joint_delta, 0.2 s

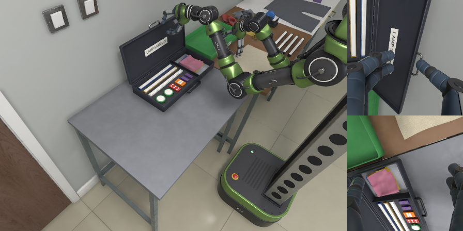R joints -17 13 125 -25 -88 -159, 563 -143 1005, 22 -6 -97, -94 25 -23, 126, tips 0 -75 145, 12 74 146, -12 74 146. L joints -9 36 101 -22 -56 -165, 791 175 1165, 67 12 -74, 73 12 68, 34, tips 0 26 145, 12 -25 147, -12 -25 147. Torso joints 599. Base. Camera 115 1000 1761, 37 -52 -77, -77 -63 5

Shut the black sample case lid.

R493475542464480513499t500500500i500500500 L498544423519515496501t500501500i500500500m500500500 B500500500
